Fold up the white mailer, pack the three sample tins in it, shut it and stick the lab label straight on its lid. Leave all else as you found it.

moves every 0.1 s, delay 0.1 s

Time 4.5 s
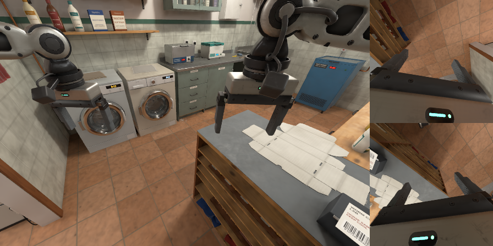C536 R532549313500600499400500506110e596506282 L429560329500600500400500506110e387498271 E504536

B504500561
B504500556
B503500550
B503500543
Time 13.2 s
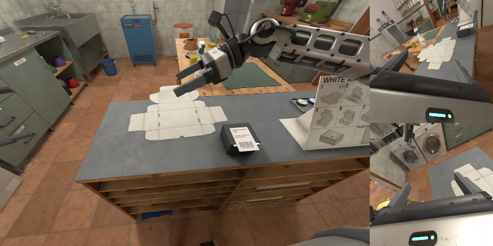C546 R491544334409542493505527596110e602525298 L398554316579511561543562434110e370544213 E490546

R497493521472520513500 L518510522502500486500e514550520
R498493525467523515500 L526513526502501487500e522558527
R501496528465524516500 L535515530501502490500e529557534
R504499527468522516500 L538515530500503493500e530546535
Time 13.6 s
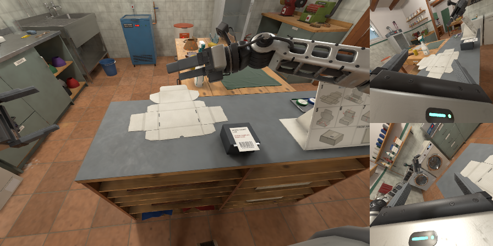C546 R490541342403525506521564574110e602528297 L405558325579494560553554435110e376562221 E490546

R504500517481513510500 L525509519500502496500
R501500506494504503500 L508503506
R499499500 L499500499500500500500
hold
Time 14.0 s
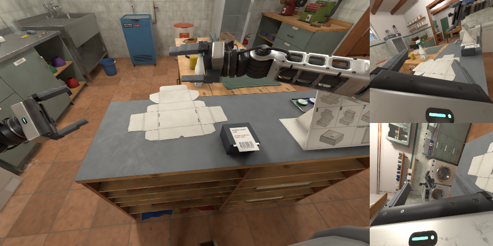C546 R491541350403514521523586546110e603530296 L416562333581488558555551434110e384574230 E490546

R500500500500500500500
hold
R502501506492505503500 L513505507499501500500
R506504520478514510500 L537513521499505500500
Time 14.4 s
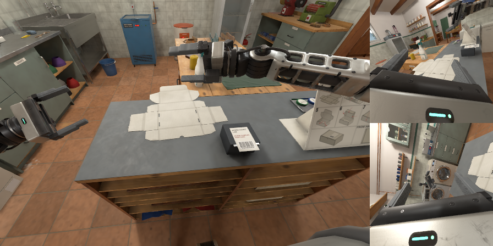C546 R491541351404514523523589541110e603530297 L418563334581489557554550433110e385575232 E490546

R511509529468520515500 L558518530499508502482
R514514532465522517500 L568520530499509505500
R516517530466522516482 L571522525500509510471
R517521528466522516500 L573524521501510514500
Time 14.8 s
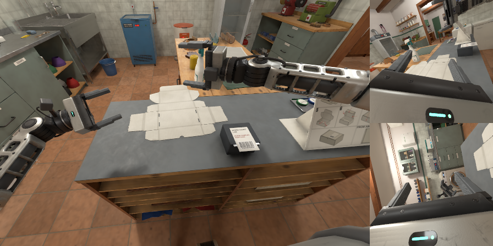C546 R496546362411509544507600493110e603533296 L442570345588494547543552427079e392579245 E490546

R519526529467522516465 L573526517502511518481
R520530530467523515500 L570529513504511522500e521490539
R519532529468523515481 L563532509507511526482
R517535527468524515500 L554536506510511529500
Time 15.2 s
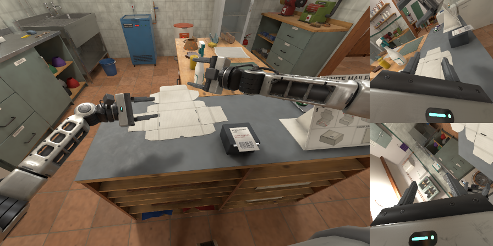C546 R505560377430520568469578445055e602538297 L477584352592523530508566426037e405576267 E490546

R516539525468524515482 L542538507512511532482
R514542522469524514500 L530539508514511534500
R511544517470524513482 L516537511516511535482
R508544512470523513500 L503535515518510536500
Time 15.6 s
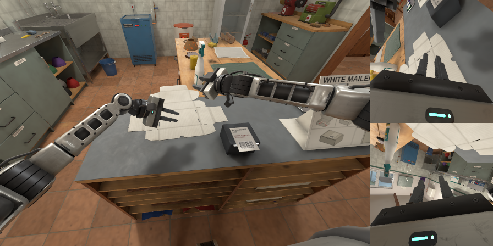C546 R511576386447539575437542434023e597541300 L490599355579556524467573440005e412571277 E490546

R505544506470523513482 L490530520519510538500
R501543501471522512500e479506512 L478524525520510538500
R496542495471521510500 L468516530522511538500
R493539489472520509500 L460507534522511539500e506477513
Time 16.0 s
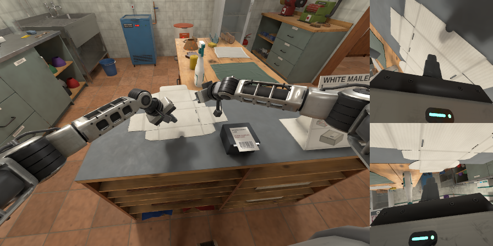C546 R512597387464567565411496455000e586546306 L482612367537584539417549474000e420560287 E490546

R489536483473518509500 L466500528517508530500e504481510
R486533480473517508500 L483498513508503514500
R487524483480512506500
R494511491491505503500 L501500500
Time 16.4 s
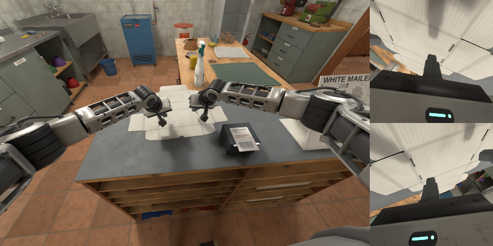C546 R507611379469584544405473484000e577550309 L473612374517585550405527486000e421555289 E490546

L501500500
R500499501500500500500
hold
hold
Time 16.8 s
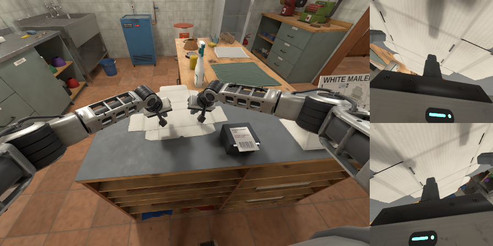C546 R506612379469585543405472486000e577550309 L473612374517585550405527486000e421555290 E490546

hold
R501513501 L500514500
R500525501 L500526500
R500525500 L500524500
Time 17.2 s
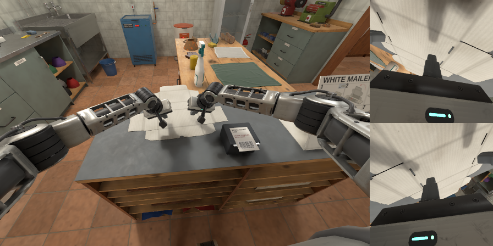C546 R507616379469585543405472486000e576551309 L473616374517585550405527486000e422556289 E490546

R500515500 L500515500
R500509500 L500509499
R498506499 L498506499
R491505496 L490505496
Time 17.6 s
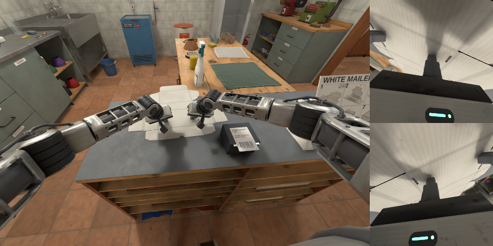C546 R507621380469585543405472486000e574555309 L473621375517585550405528486000e424560289 E490546

R481504492 L479505492
R473505487e486502504 L470506487
R470505485499500500500 L467506485
R471505483499501500500 L468506483499501501500
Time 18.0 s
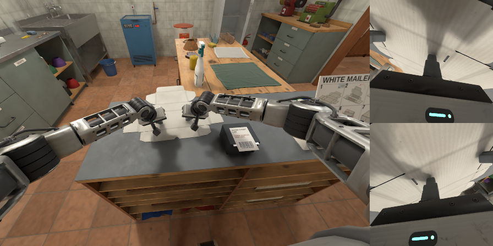C546 R499621376469584544405473486000e571555310 L465621371518584551405528487000e417560286 E490546

R473505481 L471506482e471498485
R475505480 L473506479498501501500e472497484
R477505478 L476506477e474498483
R481505477498501500500 L481506474
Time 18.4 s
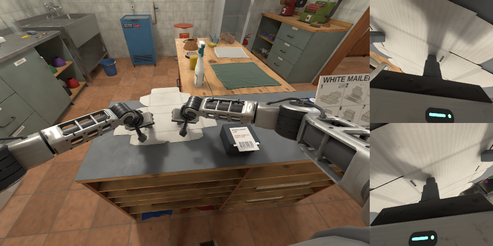C546 R489621369470584545405473487000e566557310 L454621363519584551405528489000e403560279 E490546

R485505475 L486506471498501501500
R489505472499501501500 L491506469
R492505470499501501500 L494506467498501500500
R495505469498501500500e503504497 L497506465
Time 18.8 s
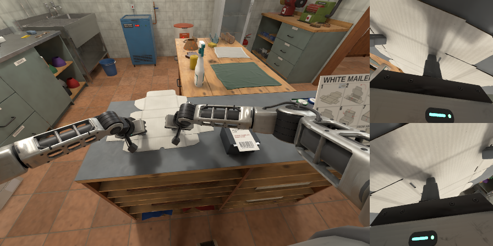C546 R483621359470584545405472489000e565559309 L449621352519584551404528490000e394559271 E490546

R496505468e504504497 L499506464497501500500
R499505467e505506496 L501506463
R501505466498501500500e507507495 L502506463498501500500
R502505466e506508494 L502506467
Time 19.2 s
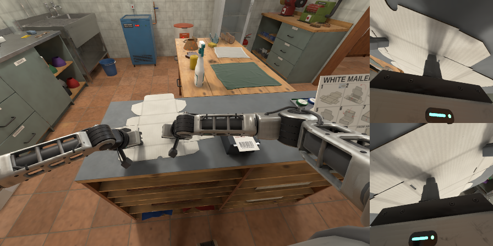C546 R482621346471584546404472490000e567561308 L449621337520584551404528491000e387559262 E490546

R502505466e505508494 L502506473
R502505470e504506495 L502506483
R502505476e503505496
R502505485e501504498
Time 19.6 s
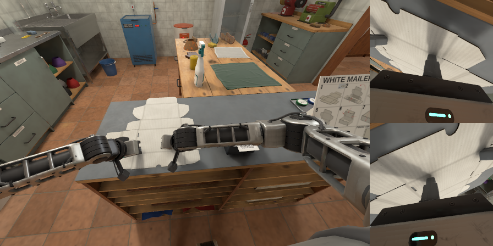C546 R483621333471584546404472491000e570564305 L449622329520584550404528492000e384560257 E490546

Re500502499
hold
R500504497
hold
R500506497 L500506499
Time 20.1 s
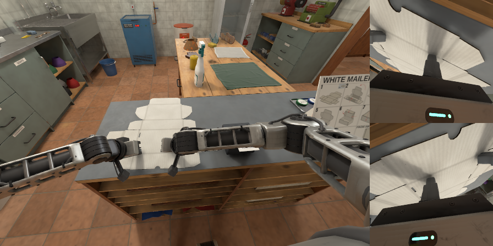C546 R483622332471584545404472491000e570564305 L449622329520584550404528491000e384560257 E490546

R500508497 L500508498
R499508493 L499508493
R497508489498499499500 L497508488498498500500
R496508484498498499500 L496508482
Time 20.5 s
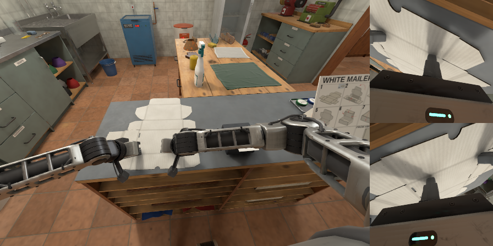C546 R483622331471584546404473490000e570565305 L449622327520584551404528491000e383560256 E490546

R495508481498497500500 L495509478497497500500
R494508481498497500500 L494509477497497500500
R494508481497497500500 L494510478497497500500
R495508483497497500500 L495509481497497500500
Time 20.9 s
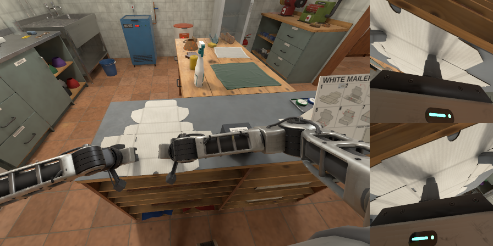C546 R481622326469584546405472487000e569566304 L447621321518583552405528488000e381560252 E490546

R496508486497497499500 L496509484
R497508490 L497509489
hold
R499508495
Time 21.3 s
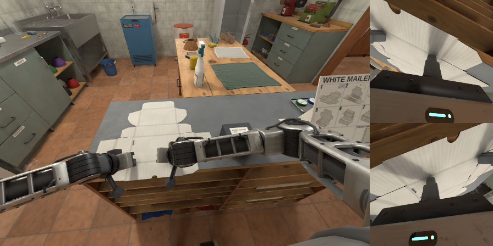C546 R480622322469584544405473485000e568567304 L446622317517583552405528486000e379560248 E490546

L499508495
R499507496 L499507495
R500503497 L499503497
R500497500e501495503 L500498500
R501488506499500500500e502489506 L498488505
R502479513500500500510 L496478512500500501510
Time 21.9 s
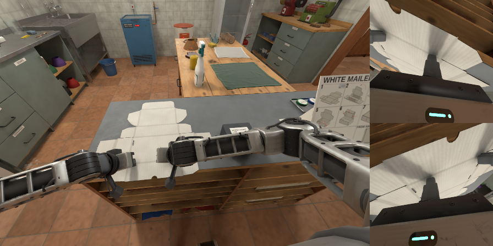C546 R480621322469585543405473485000e568566305 L447621317517585551405528485000e379559248 E490546

R504479521501500500509 L493479521501500502509e500488512
R506484531504501499518 L491485531503500502523e503491515
R509488545507503497500 L488488543506500504500e507496518
R511489555510503495532 L486489553508499507532e511499522
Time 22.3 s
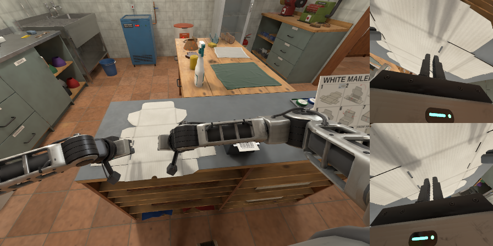C546 R482613331470584545405474485022e570560307 L444613326515584552405526486022e379555253 E490546

R513490561512503494500 L485490561511499509500e516501526
R514490565514504494525 L484490565512500509525e518501526
R514491564515504494500 L483492564512500510500e520502526
R513493560514504494517 L484493561512500510517e521503524
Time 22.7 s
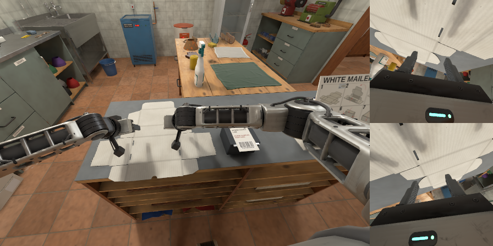C546 R488608361481575563402486487079e567554311 L436608355504575566402515489079e388555267 E490546

R512495552512504495500 L487494552511500508500e521503522
R510496542510503496500 L489496541509500507500e518502517
R505498523506502497500 L494498523506500504500
hold
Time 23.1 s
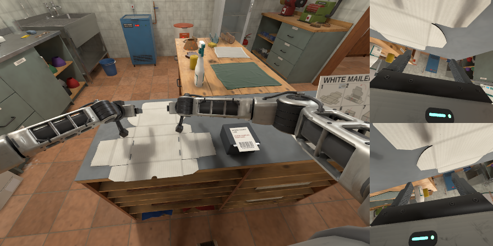C546 R492606381489566574401494490097e563553312 L431606375496566575401506490097e395556274 E490546

R499500500501500500500
hold
hold
hold
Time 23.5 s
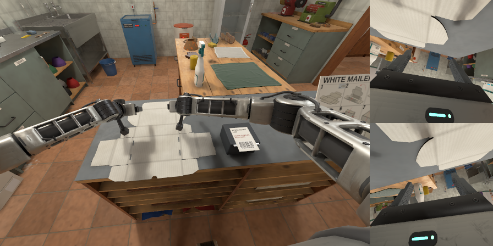C546 R493606383490564576401496490097e562553312 L431606376496564577401505490097e396556274 E490546

R498511505 L500511506
R495523511 L500523513
R494528512 L502528515
R495526511 L502526513
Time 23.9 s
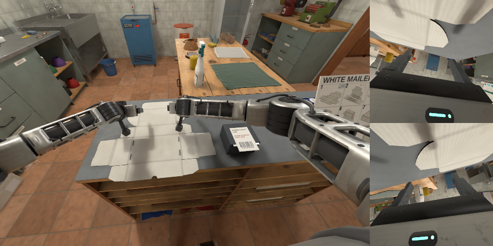C546 R492611385490564576401496490097e559556312 L431611379496564577401505490097e399558276 E490546

R496522506 L502522507
R497516502 L501516503
R498511500 L501511501
R498508500 L502508500
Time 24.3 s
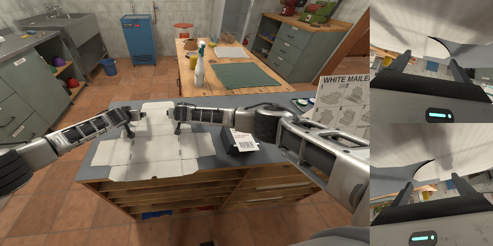C546 R490620388490564576401496490097e553560310 L431620383496564577401505490097e406563278 E490546

R496504500 L504505500
R493504499e494498501 L507505500
R491504499 L510504501
R489502498 L513503501
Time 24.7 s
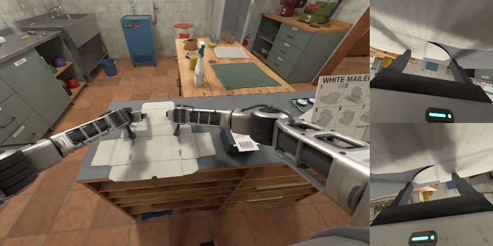C546 R489621389491564577400497491098e550560310 L432621383494563577401503490098e407564279 E490546

R490498498 L511498500e501496503
R493492499 L508493500
R492486499499498503500 L509486501500501497500
R491484497 L511484500
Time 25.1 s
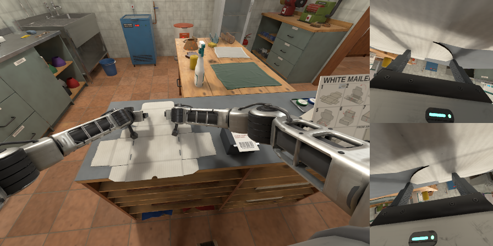C546 R488621388492564576400497492098e549560310 L433620383493564576401503489098e407563279 E490546

R489485497500498503500 L512485501500502497500
R489487498 L511487501500502496500
R497491499500499503500 L503491500
R506497499 L495497499
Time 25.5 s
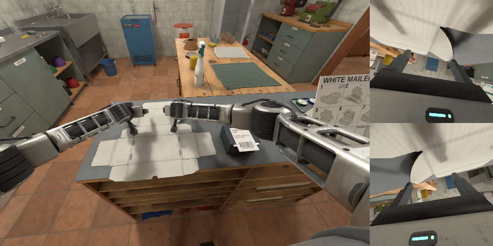C546 R486615388490564576401495491098e550558311 L435614383495564576401505489098e406560280 E490546

R510507500500499501500 L491507499500501500500
R510516501500499499500 L491516499500500501500
R504516501 L495517499500500501500
R501512500500500499500 L498511500
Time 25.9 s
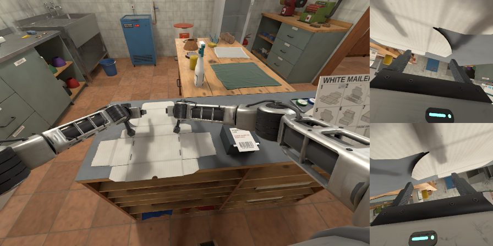C546 R490618388489564576401495490097e553560310 L432618383496565576401505490097e405562278 E490546

R499509499 L500509500
R499508500 L501508500
R497505500 L504504500
R494503500 L507503501500500500500
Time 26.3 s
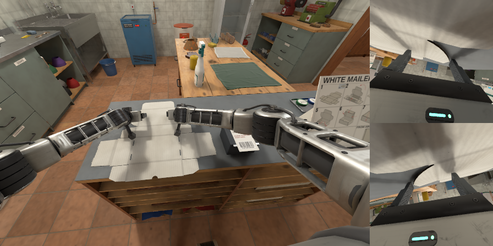C546 R489621389489564576401495490097e551561310 L432621383495564577401505490097e407564279 E490546

R491502499 L510503501
R490501499 L511502501
R493497499e497495503 L509498500
R494492499499499502491 L508492500499501498491e497494502
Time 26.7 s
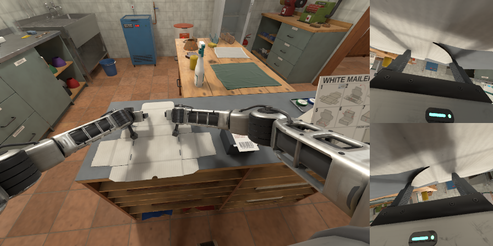C546 R488621388491564576400496491098e549560310 L433621383494564577401503489098e408564279 E490546

R494486499499499504500 L506486501500501495500e493491501
R494483498499498508475 L507483500501502492479e490492499
R495483498499498511500 L506484500501502489500
R490485497498498515481 L512485501501502485481
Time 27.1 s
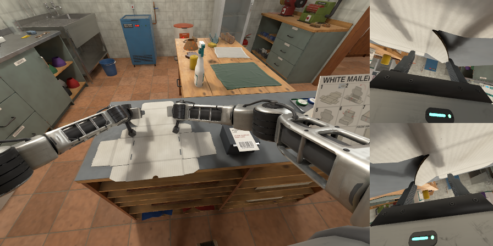C546 R489616389489564576401493492072e553558311 L432616383495564577401507488073e404561279 E490546

R493488497498499515500 L509487500502501485500
R494490498499499513491 L507490500502501487491
R491489499499500511500 L509490501501501489500
R485492499499500509488 L515492502501501491488
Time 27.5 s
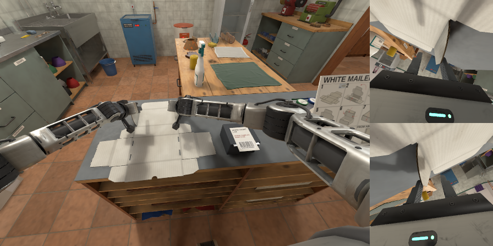C546 R486610388475562575404473490046e560558310 L435610383509562578404527490046e401560276 E490546

R480498498499499507500 L520497502501500493500
R478504498500500506488 L522504502500500494488
R480511498500500506500 L519511502500500494500
R485517498499500506500 L515517501501500494500
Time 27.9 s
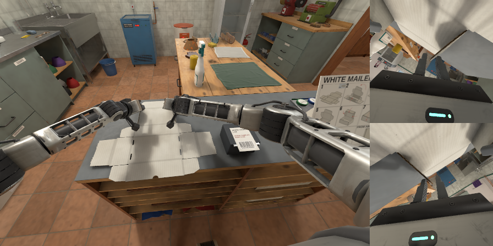C546 R479609387468560574408462491022e556560310 L443609384516560579408538490023e403561277 E490546

R491520499499500506500e491509495 L509520500501500494500
R494520499500500506500 L506520500500500494500
R497516500 L503516501
R498511500 L502512500500500499497
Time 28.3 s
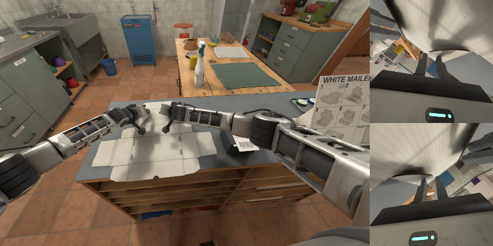C546 R474618387463557574412453491022e550565307 L448618385522557579412547491022e408566278 E490546

R500508500 L501508500
R500507500
R501507500498500500500
hold
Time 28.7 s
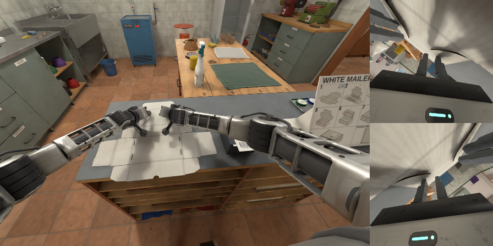C546 R473618387462556574412453491021e550566307 L448618385522556580412547492018e409567278 E490546

hold
R502506500499500499500 L499505499498500501505
R503498500499500496500 L497498499498500504500
R505490501499500491504 L495490499498500508500e493490503
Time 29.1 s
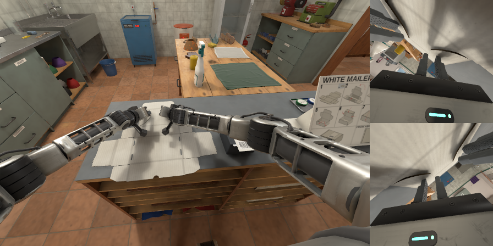C546 R473618387462556574412453490021e550566307 L448618385522556580412547492023e409567278 E490546

R508485502501500486500 L491485500498500513500
R513487502502500482500 L487486499498500517503
R516493502501500481500 L485493498498500519500
R519499502501501481500 L481499499498500520500
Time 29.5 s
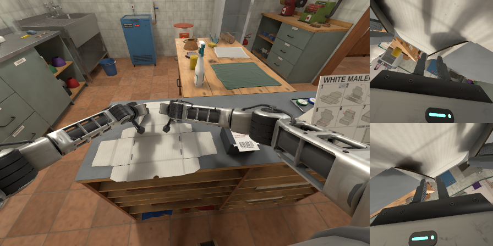C546 R477613387474561575405471490025e551560310 L445613384511561578405529491026e406563279 E490546

R519506502502501484500e497493503 L481507499498500516500
R516510502501500488500 L484509499499500511500
R509506502 L491507499499500506500
R502502500500500498500
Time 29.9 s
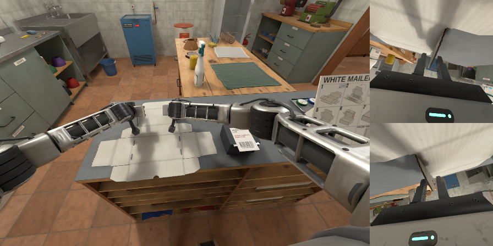C546 R485615388490564576401496490025e549557311 L436615383495564576401504490026e407561280 E490546

hold
hold
hold
R500501501500499500497 L502479489501499498500
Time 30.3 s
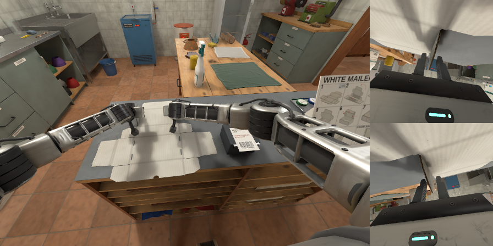C546 R485615388491564576401497490025e549557311 L436616383495565576401504490026e407561280 E490546

R501502503500499498500 L504462476501498495497e471488486
R501502503 L508469467498499492500e471488484
R500501503501499498497 L516489461493502491497
L530502454486504489500
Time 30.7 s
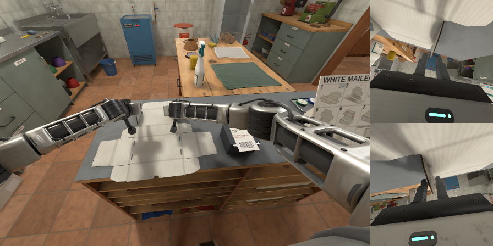C546 R485616389491564576401499489022e548557311 L438605375498565576401510488023e398558275 E490546

R500500501500500500497 L543508449479505488497
R500500500 L548511448475506488500
R500500500500500500497 L546513453475506488497e508499508
L534515467481505491500
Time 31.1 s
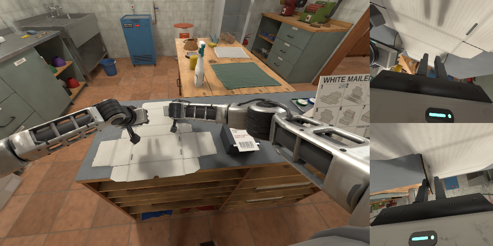C546 R485616389491564576401500489016e548557311 L454607354515582555403524490017e395558273 E490546

R500500500500500500497 L520518481489503495497
L509525491494501498500
R500500500500500500497 L503530497498500499497
L500527499
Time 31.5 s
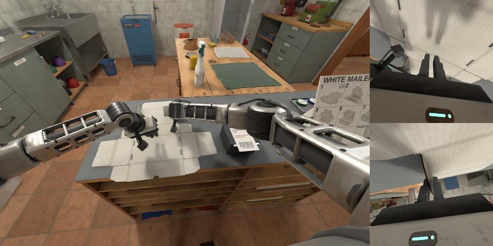C546 R485616389491564576401500489004e548557311 L465617344525590537405531489006e399562274 E490546

R500500500500500500497 L499521498500500500497
L498515498
L499516497
L498516496
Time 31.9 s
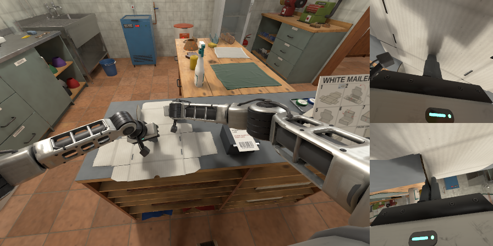C546 R486616390491564577401500489003e548558311 L464622344525589539406532489000e399564273 E490546

R499502500
R499502500499500500507
hold
hold
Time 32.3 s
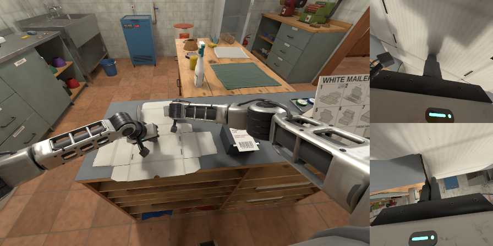C546 R485616390491564576401500488003e548558311 L464622344526588539406532490000e399564273 E490546

hold
hold
R500486493503500500500
R501472487506500501500
R501468481506500501507
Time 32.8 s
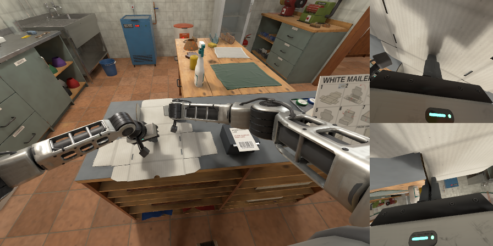C546 R486612388491561579401501488003e550557312 L464622344526588539406532490000e399564273 E490546

R501469478506500501500
R501472475507500501500e519491502
R502475472507500501500
R502479469507500501500
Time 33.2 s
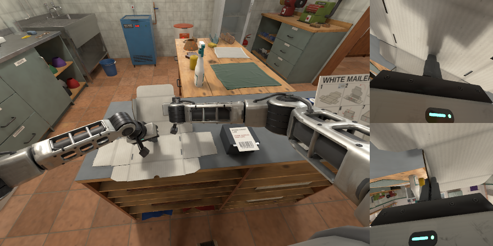C546 R487598377491550586401500489003e560553313 L464622344526588539406532490000e399564273 E490546

R502483467507500501500
R503488466506499501500
R503492464506499501500e509504497
R503497462507500501500e505507496
